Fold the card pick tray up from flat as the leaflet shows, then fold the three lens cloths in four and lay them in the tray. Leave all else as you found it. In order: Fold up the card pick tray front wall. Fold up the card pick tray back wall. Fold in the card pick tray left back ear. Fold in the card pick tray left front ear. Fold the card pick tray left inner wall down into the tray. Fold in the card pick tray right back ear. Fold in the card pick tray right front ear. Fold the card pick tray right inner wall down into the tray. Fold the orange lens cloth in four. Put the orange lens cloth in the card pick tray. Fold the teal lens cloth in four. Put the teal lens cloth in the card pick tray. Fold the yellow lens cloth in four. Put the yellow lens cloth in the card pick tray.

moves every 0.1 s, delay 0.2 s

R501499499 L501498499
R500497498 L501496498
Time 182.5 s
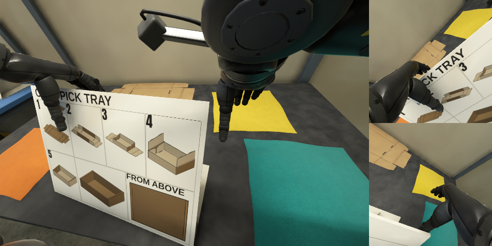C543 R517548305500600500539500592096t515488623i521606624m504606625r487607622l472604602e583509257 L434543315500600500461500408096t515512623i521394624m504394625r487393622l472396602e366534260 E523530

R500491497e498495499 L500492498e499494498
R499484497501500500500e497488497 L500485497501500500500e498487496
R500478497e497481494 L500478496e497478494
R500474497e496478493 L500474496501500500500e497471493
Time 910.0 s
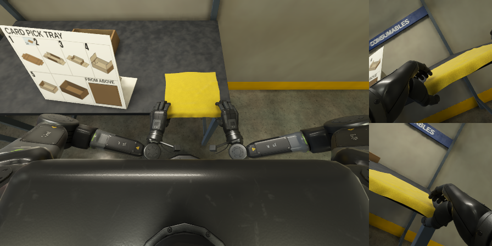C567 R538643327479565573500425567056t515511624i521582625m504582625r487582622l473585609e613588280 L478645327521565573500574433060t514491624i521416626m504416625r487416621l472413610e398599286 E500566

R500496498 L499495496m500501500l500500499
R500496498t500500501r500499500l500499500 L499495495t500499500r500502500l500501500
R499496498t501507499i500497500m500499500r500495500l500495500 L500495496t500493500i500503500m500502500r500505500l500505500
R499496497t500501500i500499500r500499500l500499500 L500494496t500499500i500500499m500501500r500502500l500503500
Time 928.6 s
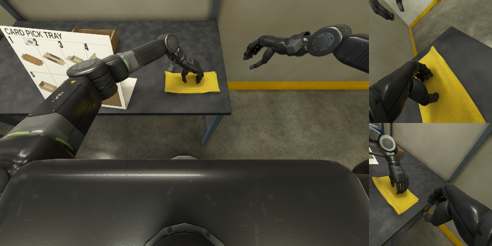C567 R564601361468595507458479588030t515524624i521569625m504569625r487570621l472572609e629545271 L507640370500600500400500499047t515485624i521423625m504422625r487421621l472419609e433577316 E500566

Lt501500500
Li500498501m500498501
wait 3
L499503499500500500500
Lt500499501i499497500
hold
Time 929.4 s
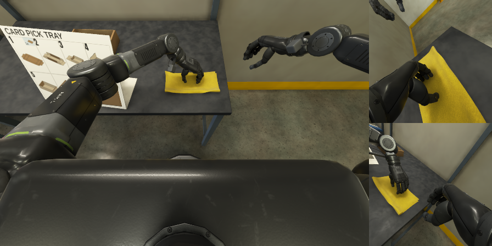C567 R564601361468595507458479588030t515524624i521569625m504569625r487570621l472572609e629545272 L507640370500600500400500499048t515485624i521423626m504422625r487421621l472419609e433577316 E500566

Lt500495500i500505500m500505500r500505500l500504500
Lt500495500i500505500
Lt500494500i500506500m500505500r500505500l500504500
Lt500495500i500506500m500505500r500505500l500504500
Lt500495500i500506500m500505500r500505500l500504500
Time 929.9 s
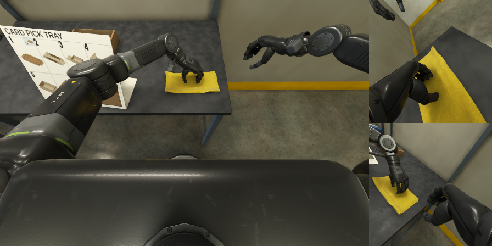C567 R564601361468595507458479588030t515524624i521569625m504569625r487570621l472572609e629545272 L507640370501600500400501499043t515483625i521424626m504425625r487425621l472422609e433577316 E500566

Lt500494500i500506500m500505500r500505500l500505500
Li500506500m500505500r500505500l501505500
Lt500494500i500506500m500505500r500505500l501505500
L498503498t500494500i500507500m500505500r500505500l500505500
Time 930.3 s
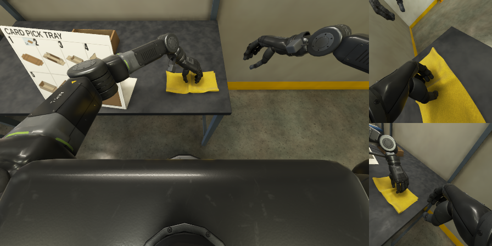C567 R564601361468595507458479588030t515524624i521569625m504569625r487570621l472572609e629545271 L507640370501600500400501499033t515479625i521430626m504431625r487431621l472427609e433577316 E500566

Lt500493500i500507500m500505500r500505500l500505500
Lt501493499i500507499m500505500r500505500l500505500
Lt501493499i500507499m500505500r500505500l500506500
Lt501493500i500507500m500505500r500505500l500506500
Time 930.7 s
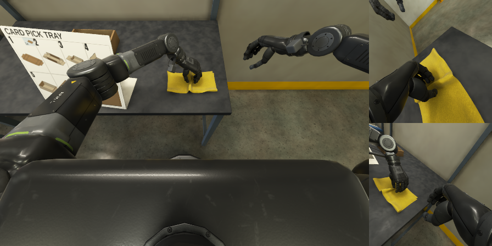C567 R564601361468595507458479588030t515524624i521569625m504569625r487570621l472572609e629545271 L507640370501600500400501499021t514473625i521437626m504437625r487437621l472434609e433577316 E500566

Li500505500m500505500r500505500l500506500
Lt500494500i500506500m500505500r500505500l500506500
Lt500492499i500508499m500505500r500505500l500506500
Lt500491499i500506499m500506500r500505500l500506500
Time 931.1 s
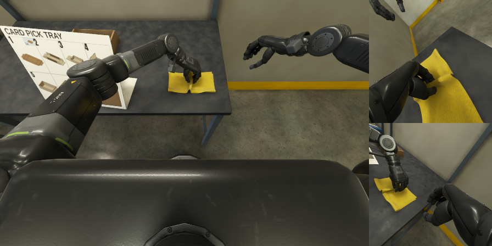C567 R564601361468595507458479588030t515524624i521569625m504569625r487570621l472572609e629545271 L507640370501600500400501499009t515467625i521443626m504443625r487443621l472441610e433577316 E500566

Lt500496499i500503499m500506500r500505500l500506500
Li500501499m500507499r500505500
Lt501490497i500506498m500503498
Lt502480494i499509496m500504497
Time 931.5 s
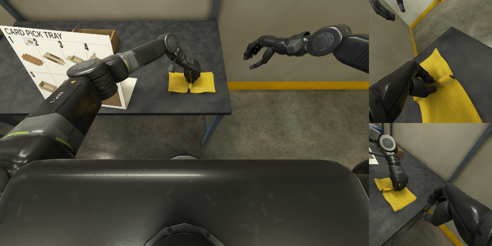C567 R564601361468595507458479588030t515524624i521569625m504569625r487570621l472572609e629545272 L507640370501600500400501499003t514466626i521448626m504447627r487449622l472448610e433577316 E500566

Lt503472490i499513495m501505496
Lt503470488i498514494m501506496
Lm501506497
L499503498
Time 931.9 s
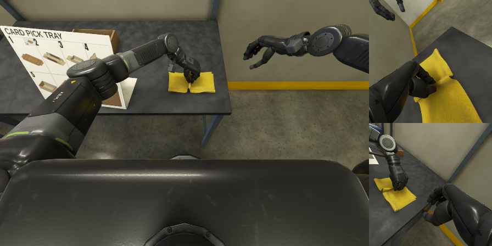C567 R564601361468595507458479588030t515524624i521569625m504569625r487570621l472572609e629545272 L507640370500600500400500499000t515465625i521450625m504449625r487453622l472451610e433576316 E500566

Lt504472489
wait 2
L499499499
L499498498t504474490i502515494
L499496498
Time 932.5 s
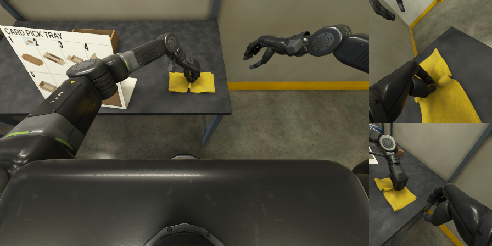C567 R564601361468595507458479588030t515524624i521569625m504569625r487570621l472572609e629545271 L507640370500600500400500499000t513463625i518449626m504449625r487453622l472451610e433576316 E500566

L499494498
L499491499m500506497
L499489499t502476490i498514494
L499488499
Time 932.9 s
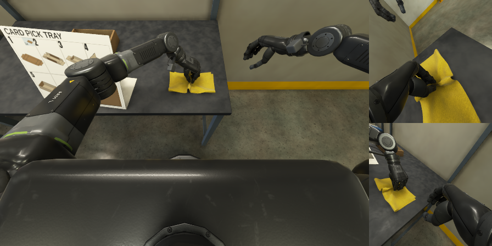C567 R564601361468595507458479588030t515524624i521569625m504569625r487570621l472572609e629545271 L507638370500600500400500499000t515462625i522449626m504449626r487453622l472451610e432576316 E500566

L499487499
L499487499t503477491
L500487499
L499487499
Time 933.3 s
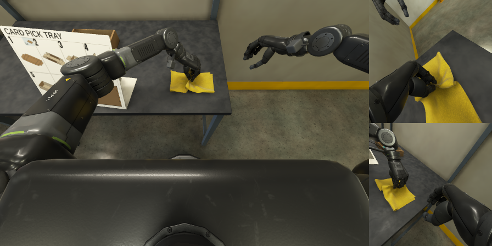C567 R564601361468595507458479588030t515524624i521569625m504569625r487570621l472572609e629545271 L507634370500600500400500499000t514461625i524450625m504448626r487453622l472451610e431574316 E500566

L499486499
L499486499
L499486499
L499486499
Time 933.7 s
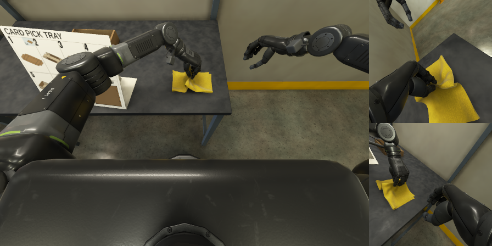C567 R564601361468595507458479588030t515524624i521569625m504569625r487570621l472572609e629545271 L507629370500600500400500499000t514461625i524450625m504448626r487453622l472451610e430572317 E500566

L499485500
L499485499
L499487499
L499491499
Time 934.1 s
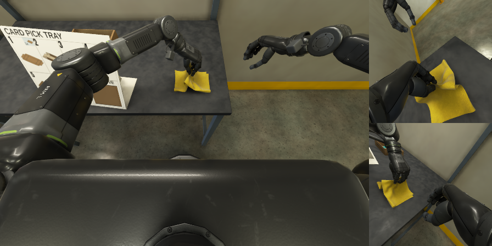C567 R564601361468595507458479588030t515524624i521569625m504569625r487570621l472572609e629545271 L507624370500600500400500499000t514461625i524450625m504448626r487453622l472451610e429570317 E500566

hold
hold
hold
L499495499
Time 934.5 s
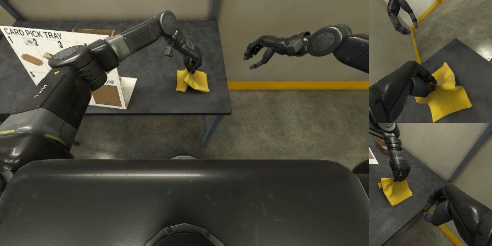C567 R564601361468595507458479588030t515524624i521569625m504569625r487570621l472572609e629545271 L507622370500600500400500499000t514461625i524450625m504448626r487453622l472451610e428568318 E500566

L499490499e499493502
L499487499e499491502
L499487499e499492502
L499487499e500494501
L499487499e500494501
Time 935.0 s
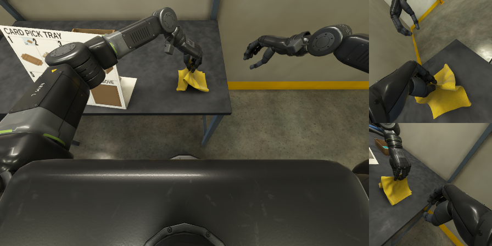C567 R564601361468595507458479588030t515524624i521569625m504569625r487570621l472572609e629545271 L507619370500600500400500499000t514461625i524450625m504448626r487453622l472451610e428566318 E500566

L499487499e500494501
L499488499e499494501
L499488499
L499487499
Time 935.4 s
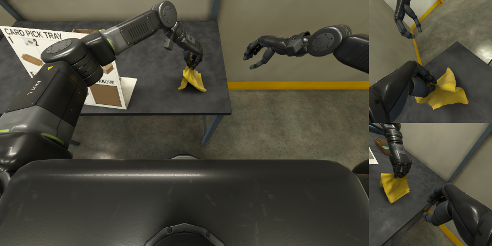C567 R564601361468595507458479588030t515524624i521569625m504569625r487570621l472572609e629545271 L507615370500600500400500500000t514461625i524450625m504448626r487453622l472451610e427564319 E500566

L499486499
L499487499
L499487499
L499487499
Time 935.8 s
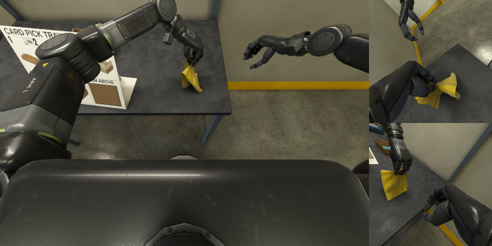C567 R564601361468595507458479588030t515524624i521569625m504569625r487570621l472572609e629545271 L507610370500600500400500499000t514461625i524450625m504448626r487453622l472451610e427562319 E500566

L499487499
L499487499
L499487499
L499487499
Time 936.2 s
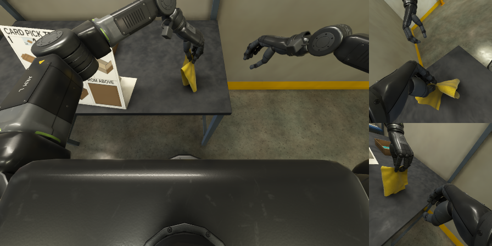C567 R564601361468595507458479588030t515524624i521569625m504569625r487570621l472572609e629545271 L507605370500600500400500499000t514461625i524450625m504448626r487453622l472451610e427560319 E500566

L499491499
hold
hold
hold
